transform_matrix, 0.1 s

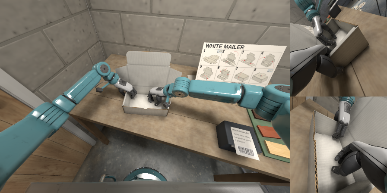R 512 -51 18, -5 9 -99, 72 69 3, 19, tips 15 30 124, 22 64 125, 4 64 125. L 558 106 18, 9 -1 -100, 9 100 0, 14, tips 16 -40 122, 21 -69 125, 4 -70 124. Base. Head 0 52. Camera 156 1 522, 62 0 -78, 0 -100 0
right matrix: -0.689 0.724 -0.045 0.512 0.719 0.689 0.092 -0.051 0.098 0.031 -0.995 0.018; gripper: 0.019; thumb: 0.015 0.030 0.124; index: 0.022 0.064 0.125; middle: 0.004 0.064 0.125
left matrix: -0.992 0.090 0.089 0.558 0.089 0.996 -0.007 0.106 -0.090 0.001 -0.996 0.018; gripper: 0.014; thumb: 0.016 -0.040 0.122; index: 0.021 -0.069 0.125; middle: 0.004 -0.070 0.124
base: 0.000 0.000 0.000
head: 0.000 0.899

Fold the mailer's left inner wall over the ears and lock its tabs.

right matrix: -0.687 0.724 -0.059 0.509 0.719 0.690 0.086 -0.054 0.103 0.017 -0.995 0.005; gripper: 0.037; thumb: 0.013 0.018 0.126; middle: 0.004 0.074 0.129
left matrix: -0.992 0.091 0.087 0.558 0.090 0.996 -0.008 0.105 -0.088 0.000 -0.996 0.018; gripper: 0.000; thumb: 0.018 -0.059 0.114; index: 0.020 -0.055 0.121; middle: 0.004 -0.063 0.122
head: 0.002 0.898
